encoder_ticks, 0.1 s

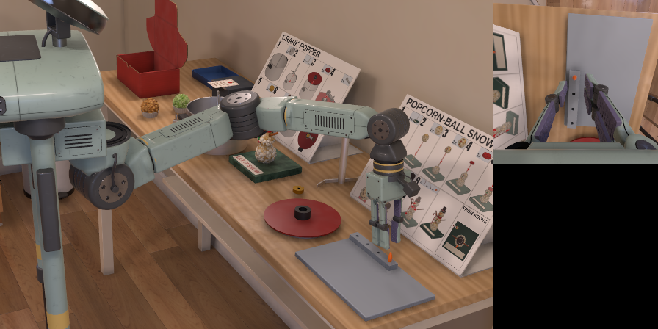R joints -18 103 85 73 75 89 21, 805 -244 84, 4 -17 -98, -98 -22 0, 30. Torso joints 618. Base. Camera 25 -1491 914, 30 85 -42, 95 -32 4
1843,3226,3013,2875,2898,3063,2284,30,618,0,0,2048

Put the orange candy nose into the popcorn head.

1840,3219,3037,2898,2917,3035,2188,19,618,0,0,2048
